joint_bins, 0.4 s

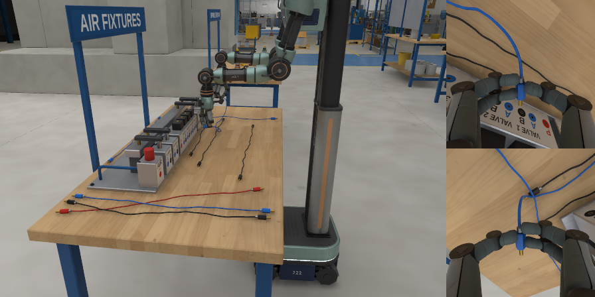R joints 4 5 90 5 -93 -56, 444 -266 109, 1 0 -100, 56 83 0, 4, tips 0 -12 129, 12 8 130, -12 11 131. L joints 9 -5 80 -5 -88 -63, 465 204 84, 0 0 -100, -44 90 0, 6, tips 0 13 130, 12 -9 130, -12 -11 131. Torso joints 932. Base. Camera 249 1737 584, 9 -93 -37, -100 -9 -1

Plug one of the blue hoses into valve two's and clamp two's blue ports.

129 105 138 105 116 59 0 128 128 128 128 128 128 128 128 128 124 127 138 127 121 62 0 128 126 126 128 130 127 128 130 127 128 128 128 128
